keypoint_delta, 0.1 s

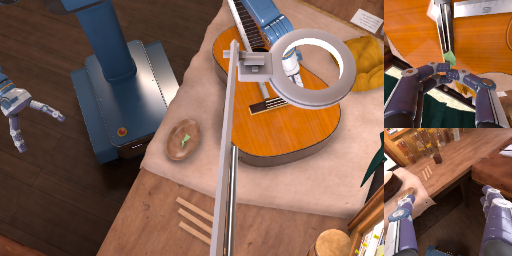R -554 1270 586, 57 49 -66, -81 24 -53, 126, tips 0 -75 146, 12 74 147, -12 74 147. L 212 1304 736, 30 94 -17, -11 21 97, 0, tips 0 5 129, 12 -3 131, -12 2 130. Camera 1468, -7 91 42, 100 8 0

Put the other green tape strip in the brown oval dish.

R500500499 L451491485496501497493502496t500487489i500514491m500510493
